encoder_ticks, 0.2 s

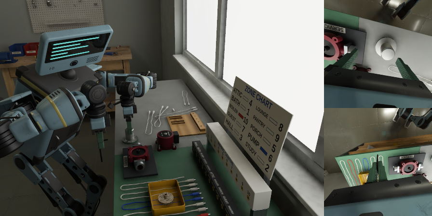R joints 139 54 -85 108 -74 105 -158, 467 -274 225, 0 0 -100, -57 82 0, 4. L joints 116 31 -78 124 91 -100 122, 389 92 104, 1 -1 -100, -49 87 -1, 110. Torso joints 347. Base. Camera 997 -986 737, -33 85 -40, 94 35 -4
3627,2665,1081,3280,1211,3242,247,4,3368,2399,1161,3463,3083,915,3438,110,347,0,0,2048

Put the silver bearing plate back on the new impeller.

3626,2665,1081,3280,1210,3242,246,0,3358,2447,1158,3522,3086,920,3449,110,347,0,0,2048
